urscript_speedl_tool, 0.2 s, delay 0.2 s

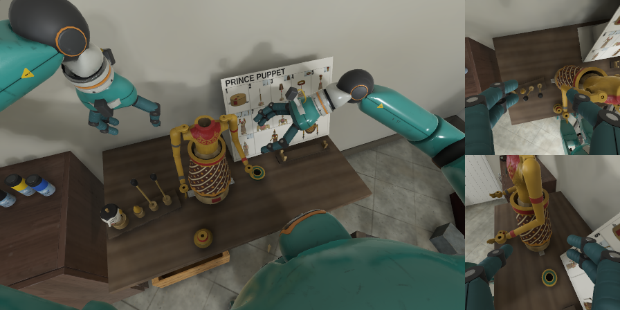R 95 458 389, -78 62 -5, -7 0 100, 81, tips 0 -54 146, 12 44 146, -12 44 145. L -202 361 326, 1 97 26, 99 -4 11, 72, tips 0 45 146, 12 -44 147, -12 -44 146. Base. Camera 709, 2 82 57, 100 -3 0

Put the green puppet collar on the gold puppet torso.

speedl(in_tool([-0.127, 0.016, 0.113, 0.01, -0.70, 0.00]), a=5) # right
rq_move(118) # right
set_thumb([0.000, -0.019, 0.007]) # right
set_index([0.000, -0.016, 0.002]) # right
set_middle([0.000, -0.014, 0.002]) # right
speedl(in_tool([-0.078, -0.171, 0.126, 0.20, 0.31, 0.54]), a=5) # left
rq_move(109) # left
set_thumb([0.000, 0.000, 0.000]) # left
set_index([0.000, 0.000, 0.000]) # left
set_middle([0.000, 0.000, 0.000]) # left
set_base([0.000, 0.000, 0.00])
